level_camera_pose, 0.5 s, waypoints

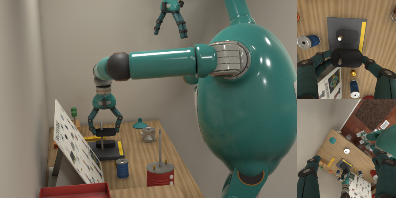R 86 302 2092, -1 100 1, 76 1 -65, 126, tips 0 -75 146, 12 74 147, -12 74 147. L -180 637 1830, 0 100 1, 99 0 11, 71, tips 0 46 146, 12 -42 146, -12 -43 147. Base. Camera 745, 0 27 96, 100 2 0
R521575773499600501576501435126t500500500i500500500m500500500 L455659708500600501599500511071t500500500i500500500m500500500 B500500500

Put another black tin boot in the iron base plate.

L455673708500600501599500511056t500473495i500522496m500522496
